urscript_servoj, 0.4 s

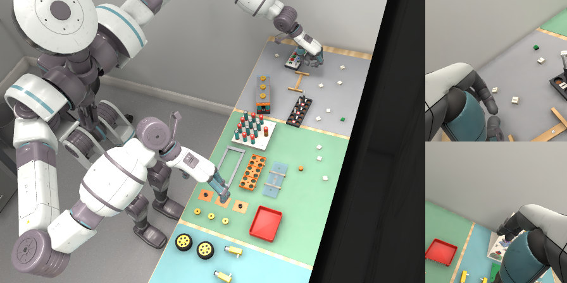R joints 101 48 -66 126 -120 97 -110, 629 -121 408, 0 0 -100, 100 0 0, 119, tips 21 -14 152, 30 130 154, 6 130 155. L joints 64 92 -76 88 90 -20 4, 572 752 81, 5 0 -100, -99 -11 -5, 0, tips 24 -46 133, 27 -71 136, 9 -54 92. Torso joints 515. Base. Camera 1128 -562 1558, -40 42 -82, 83 54 -14
servoj([1.7545, 0.8342, -1.1553, 2.1933, -2.0927, 1.6942, -1.9263]) # right
rq_move(0) # right
set_thumb([0.021, -0.014, 0.152]) # right
set_index([0.030, 0.130, 0.154]) # right
set_middle([0.006, 0.130, 0.155]) # right
servoj([1.1093, 1.6036, -1.3215, 1.5295, 1.5746, -0.3460, 0.0673]) # left
rq_move(255) # left
set_thumb([0.024, -0.046, 0.133]) # left
set_index([0.027, -0.071, 0.136]) # left
set_middle([0.009, -0.054, 0.092]) # left
set_torso([0.515])
set_base([0.000, 0.000, 0.0000])

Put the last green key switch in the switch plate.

servoj([1.7535, 0.8350, -1.1551, 2.1933, -2.0927, 1.6927, -1.9264]) # right
servoj([1.1653, 1.4339, -1.2342, 1.4756, 1.3242, -0.5203, 0.2796]) # left
set_thumb([0.024, -0.046, 0.132]) # left
set_middle([0.008, -0.055, 0.093]) # left
